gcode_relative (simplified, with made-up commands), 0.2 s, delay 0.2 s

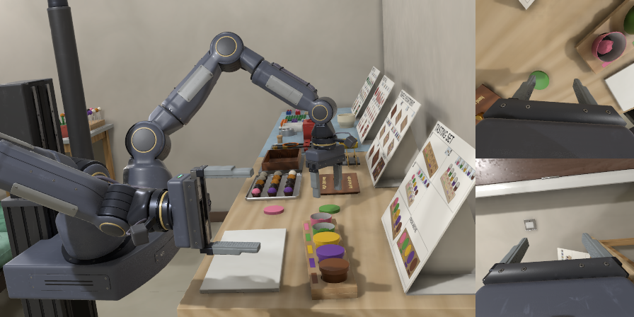R 459 -391 261, 100 -7 0, 0 0 -100, 110. L 539 285 83, 0 0 -100, -64 -77 0, 76. Base. Camera 626 -1135 520, -22 95 -22, 97 21 -9

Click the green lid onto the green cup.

T2 G91 G1 X-1.2 Y16.8 Z-15.7
